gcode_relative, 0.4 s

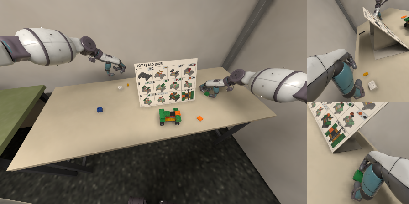R 842 -361 -1, 0 -1 -100, 66 75 0, 25, tips 24 26 133, 25 89 134, 9 54 92. L 843 353 136, 1 0 -100, -60 80 -1, 25, tips 24 -26 133, 25 -90 135, 9 -54 92. Base. Head 6 51. Camera 218 9 607, 63 7 -77, 11 -99 0

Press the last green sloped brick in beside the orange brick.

T1 G91 G1 X1.7 Y-0.6 Z1.3 A0.2 B-0.2 C-1.4 S18.7
T1 M100 (thumb) -0.3 5.3 -0.5
T1 M100 (index) 0.8 -4.5 0.3
